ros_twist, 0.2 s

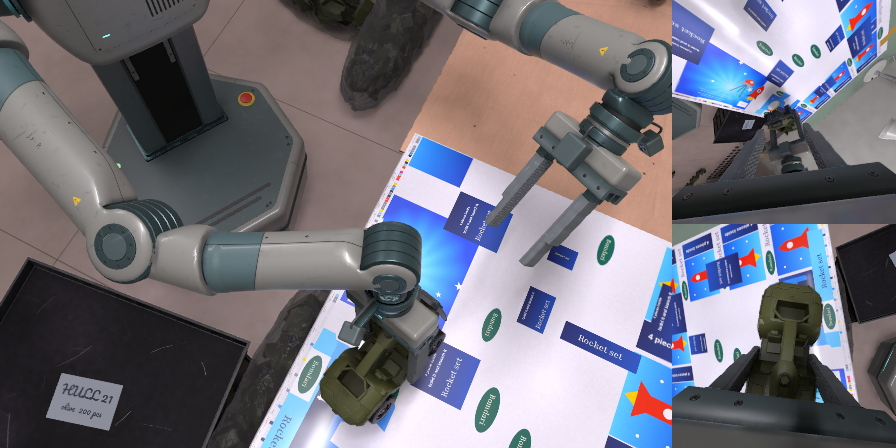R 773 60 137, 27 -9 -96, -95 -21 -25, 89. L 749 265 294, 16 -71 -69, 94 -11 33, 69. Camera 852 -89 1037, -31 20 -93, 54 84 0

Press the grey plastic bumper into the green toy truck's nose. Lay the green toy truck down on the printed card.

right_twist: {linear: {x: -0.020, y: -0.022, z: -0.082}, angular: {x: -0.41, y: 0.14, z: 0.49}}
right_gripper: {position: 0.079}
left_twist: {linear: {x: 0.000, y: 0.001, z: 0.000}, angular: {x: 0.00, y: 0.00, z: 0.00}}
left_gripper: {position: 0.069}
